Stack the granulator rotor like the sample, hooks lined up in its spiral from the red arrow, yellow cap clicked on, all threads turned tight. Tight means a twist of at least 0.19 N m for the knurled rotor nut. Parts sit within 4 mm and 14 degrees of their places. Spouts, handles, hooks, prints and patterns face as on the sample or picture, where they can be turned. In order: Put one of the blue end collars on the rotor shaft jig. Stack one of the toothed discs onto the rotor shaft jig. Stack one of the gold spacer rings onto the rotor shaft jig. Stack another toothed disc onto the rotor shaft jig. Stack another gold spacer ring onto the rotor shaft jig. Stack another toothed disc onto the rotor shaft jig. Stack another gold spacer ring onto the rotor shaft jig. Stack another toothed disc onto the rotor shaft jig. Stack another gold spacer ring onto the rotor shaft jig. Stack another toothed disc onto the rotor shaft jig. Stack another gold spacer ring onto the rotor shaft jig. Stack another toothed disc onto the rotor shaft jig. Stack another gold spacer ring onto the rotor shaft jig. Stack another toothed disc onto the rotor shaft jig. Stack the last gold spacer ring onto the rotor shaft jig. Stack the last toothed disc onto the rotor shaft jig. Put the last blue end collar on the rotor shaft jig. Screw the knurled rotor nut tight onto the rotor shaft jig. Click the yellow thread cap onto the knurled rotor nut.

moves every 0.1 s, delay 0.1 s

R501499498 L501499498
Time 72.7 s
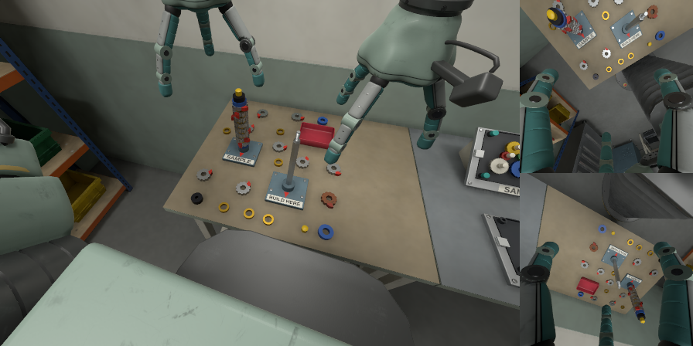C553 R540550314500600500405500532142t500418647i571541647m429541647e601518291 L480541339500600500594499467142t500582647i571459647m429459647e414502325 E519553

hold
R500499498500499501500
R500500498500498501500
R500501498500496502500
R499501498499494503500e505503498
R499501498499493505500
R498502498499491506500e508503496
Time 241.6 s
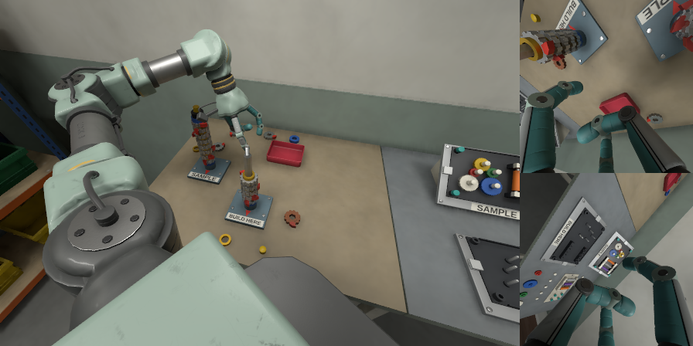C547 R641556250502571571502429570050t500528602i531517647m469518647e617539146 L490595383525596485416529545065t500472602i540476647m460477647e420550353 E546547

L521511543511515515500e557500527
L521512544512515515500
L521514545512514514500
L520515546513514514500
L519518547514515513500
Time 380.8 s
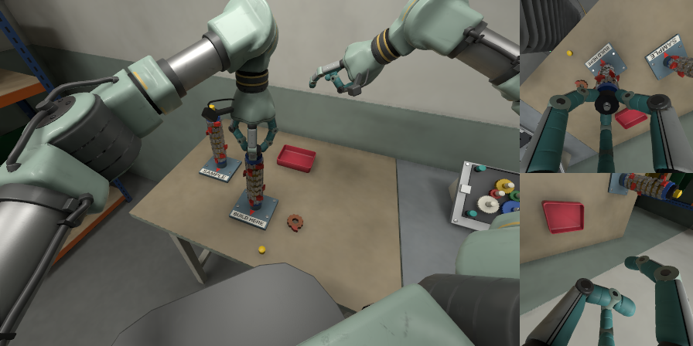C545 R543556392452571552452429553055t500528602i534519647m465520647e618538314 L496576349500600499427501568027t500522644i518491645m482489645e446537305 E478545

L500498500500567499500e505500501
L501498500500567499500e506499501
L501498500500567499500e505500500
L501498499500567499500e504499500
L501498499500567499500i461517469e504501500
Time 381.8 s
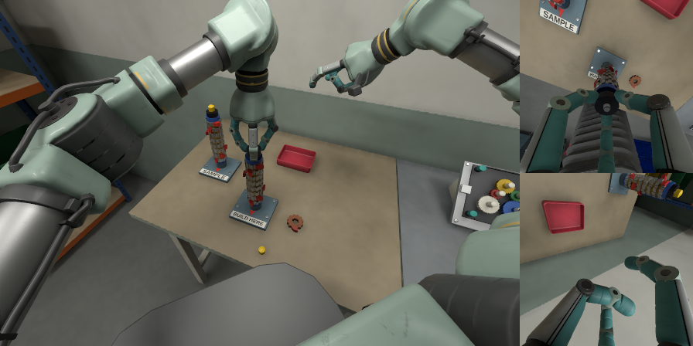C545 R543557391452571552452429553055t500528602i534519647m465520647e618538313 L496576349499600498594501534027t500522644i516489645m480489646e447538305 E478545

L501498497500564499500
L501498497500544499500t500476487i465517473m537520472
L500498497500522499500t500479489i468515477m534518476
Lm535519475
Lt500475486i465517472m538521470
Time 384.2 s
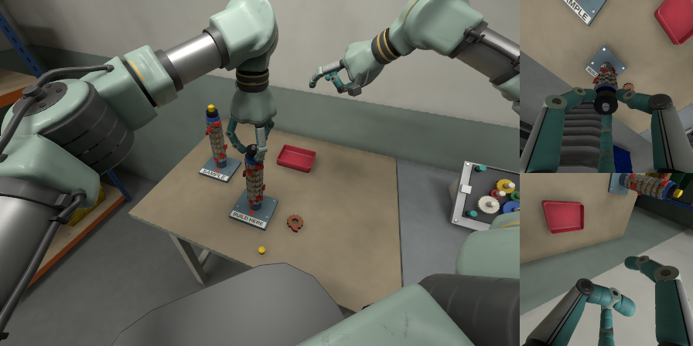C545 R543557391452571552452429553055t500528602i534519647m465520647e618538313 L496576349499600498549502587035t500524645i521486645m477487646e445529303 E478545

L499498499500434500500i497500500
L499498498501434501500
L500498498501435501500i496500499
L500498498500435501500
L500499498500434501500i497501499e507493498
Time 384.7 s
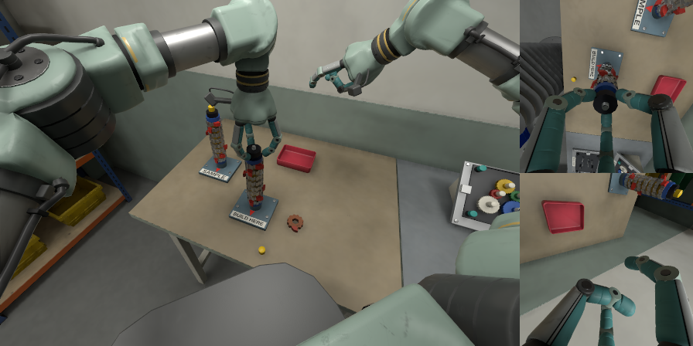C545 R543557391452571552452429553055t500528602i534519647m465520647e618538313 L496576349499600499453501588035t500524645i521486646m477487646e446520301 E478545

L500499498500434501500i496501498e505498499
L500499498500438501500e503503500
L500498499500457500500i495500498
L500498499500478500500t500499499i495500498
hold
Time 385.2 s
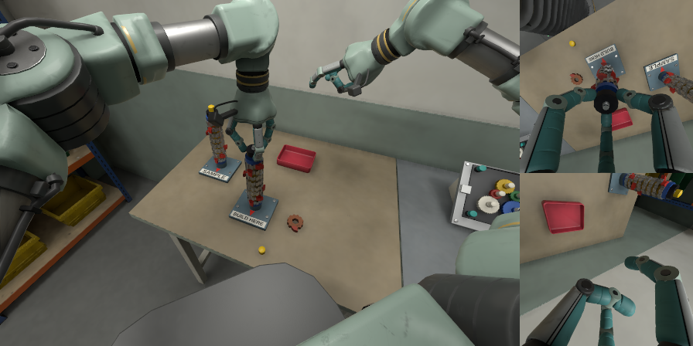C545 R543557391452571552452430553055t500528602i534519647m465520647e618538313 L496576349500600498402500521035t500525645i521487646m477487646e446519300 E478545

Li494500498
hold
Lt500504502i500499501m503501501
Li502499501m504502500
Li502500501m504502500
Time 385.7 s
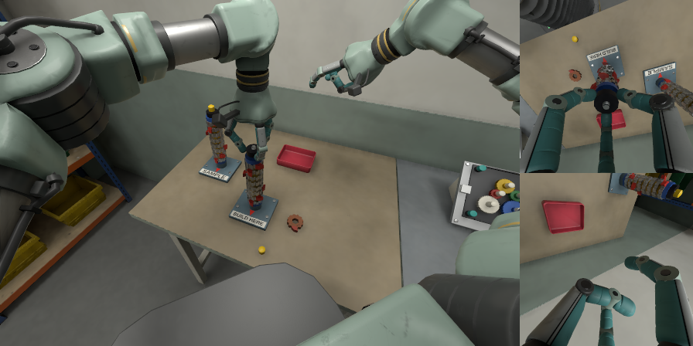C545 R543557392452571552452429553055t500528602i534519647m465520647e618538313 L496576349500600498402500518036t500527646i521487646m478487647e446519300 E478545

L499499498t500500501i500501500m501501499
Lt500486495i483510492m516509492
Lt500473488i468518480m530517480
Lt500468481i462522469m537521469
Lt500475487i467519477m531518477
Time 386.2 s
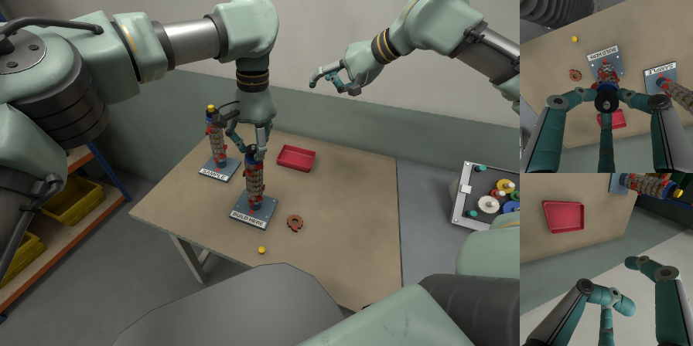C545 R543557391452571552452429553055t500528602i534519647m465520647e618538313 L496576349500600498402500519028t500524645i520488645m483490645e446519300 E478545

L499498498501503500500t500480490i472516482m526515482
L499498498501521500500i473517482m527514482
L499498498500542499500m527513482
L499498498500558499500
L499498498500563499500
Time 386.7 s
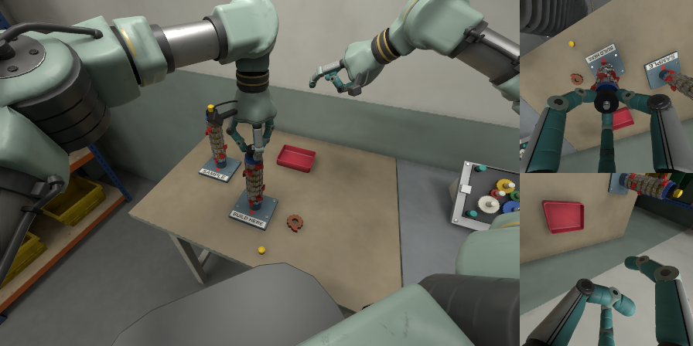C545 R543557391452571552452429553055t500528602i534519647m465520647e618538313 L496576349500600498412501548028t500523645i519487645m482492645e445523302 E478545

L499498499500563499500
L498498499500563500500t500479489i472520480m530513480
L498498499500563499500t500476487i468522476m533515476
L498498499500564499500t500473485i465524472m536517472
L499498500500564499500t500472484i464524470m538517470
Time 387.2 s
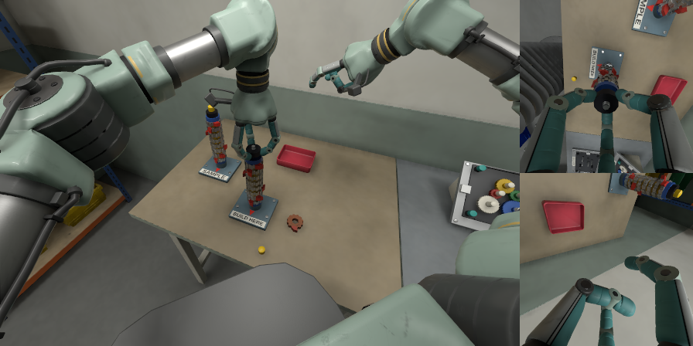C545 R543556392452571552452429553055t500528602i534519647m465520647e618538314 L496576349500600498489502599028t500523645i519487645m483491645e445533304 E478545

L499498500501564499500e506512502
L499498500501564499500m538517469
L499498500501564499500e503502500
L499498500500564499500
L499498500500560499500t500474485i465526470m538517470
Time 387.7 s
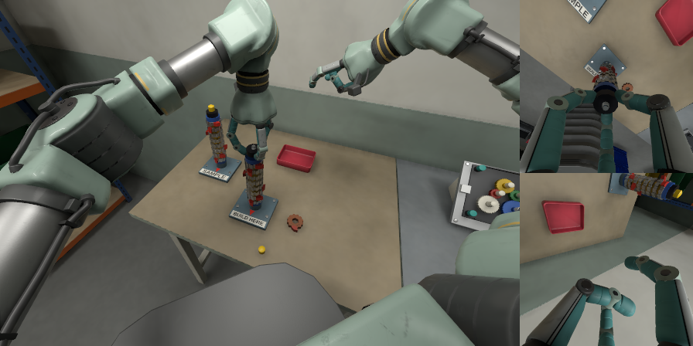C545 R543556392452571552452429553055t500528602i534519647m465520647e618538314 L496576349500600498577501564027t500522644i518486645m482491645e446537305 E478545

L499498500500542500500
hold
L500498500501506500500i466526470m539516469
hold
hold
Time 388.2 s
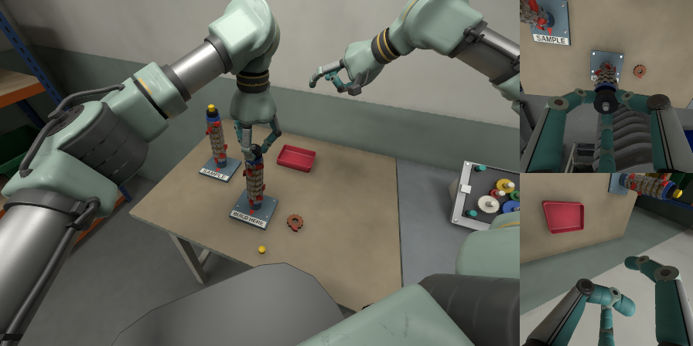C545 R543556392452571552452429553055t500528602i534519647m465520647e618538314 L496576349499600498597501522027t500522644i518486645m482491645e447540305 E478545

Lt500479490i472520480m532512479
Lt500493497i490508495m512505495
Lt500501500i501500500m500500501
L500498500t500502500i502499500m499499500
Lt500503500i503499500m499499499
hold
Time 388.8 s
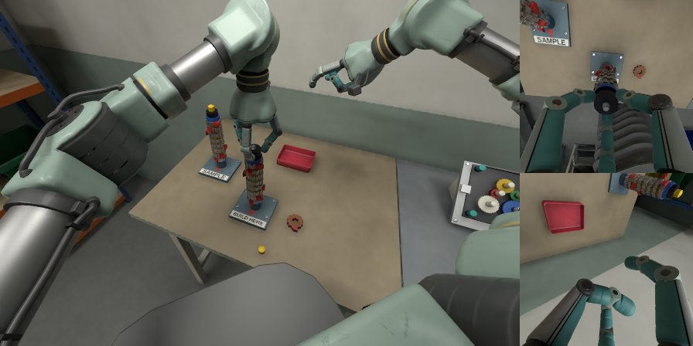C545 R543557392452571552452429553055t500528602i534519647m465520647e618538314 L496576350499600499597501522034t500525645i520485645m478489646e447539305 E478545

Lt500501500
Lt500499499
L499498498500497500500
L499498498500482500500t500499500m503501499
L499499498500464500500
L500499498500451500500
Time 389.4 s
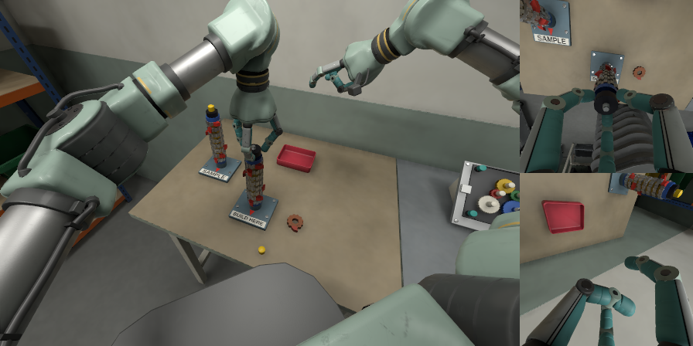C545 R543556391452571552452429553055t500528602i534519647m465520647e618538313 L496576349499600499594501534035t500525644i521484645m478488646e446538305 E478545

L500499498500449500500m503502499
L500498499500464500500
hold
Lm502503499
Lm502503499
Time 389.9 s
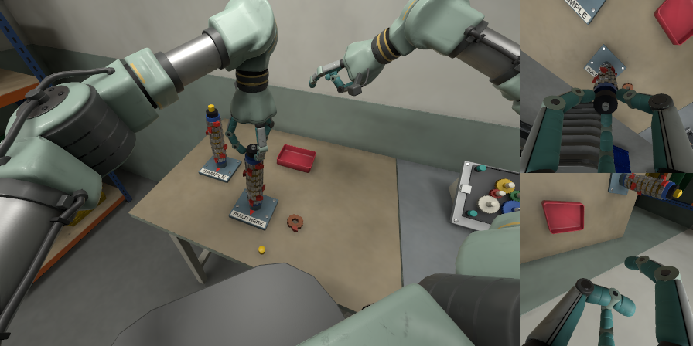C545 R543556391452571552452429553055t500528602i534519647m465520647e618538313 L496576349500600498563501578035t500525645i521484645m479488645e445533304 E478545

L499499498
Lm503503499
hold
hold
hold
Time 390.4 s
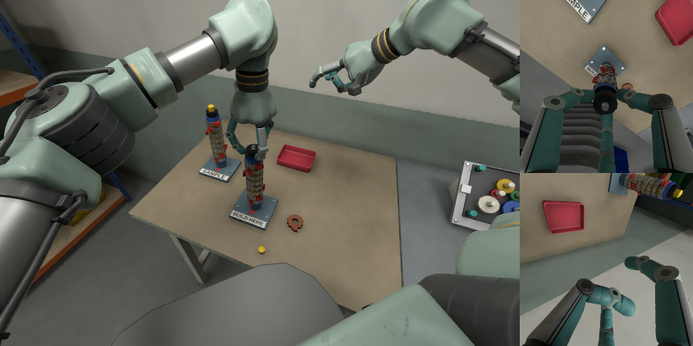C545 R543556391452571552452429553055t500528602i534519647m465520647e618538313 L496576349500600498563501578034t500525645i521484645m479490645e445533304 E478545

Lt500499502i499504501m499498501
Lm498497501
Lt500498501
Lt500496500i500502500
Lt500493497i491506496m510505496
Lt500483492i478513488m523513489
Lt500481490i475515485m526515486
